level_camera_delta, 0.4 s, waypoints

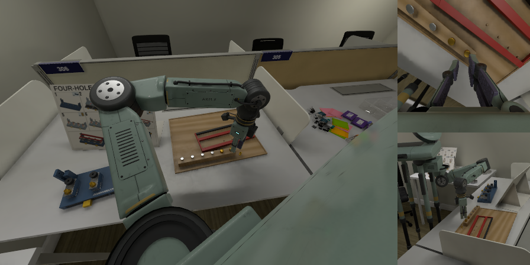R 155 455 331, -1 100 -1, 63 1 78, 21. Base. Head -32 48. Camera 543, 0 74 67, 100 0 0

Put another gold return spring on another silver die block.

R539521511501498499500 B500500500
